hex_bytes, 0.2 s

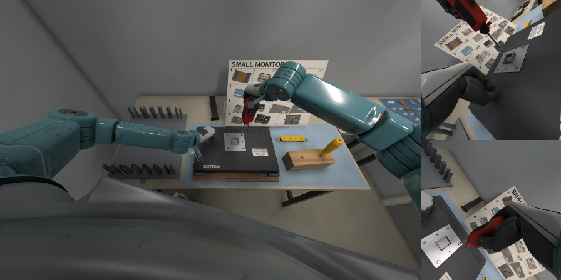R 155 424 409, 7 100 1, -25 1 97, 35, tips 23 21 124, 20 72 125, 4 70 125. L 0 595 362, 13 98 16, -61 21 -76, 0, tips 14 -42 123, 22 -51 126, 4 -50 125. Base. Head 16 58. Camera 662, 0 85 53, 100 0 0

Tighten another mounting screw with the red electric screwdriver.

7EF803829800800800CA9800800800800800800800800800800800800800800800FFF800800800800800800800800800800800800800800
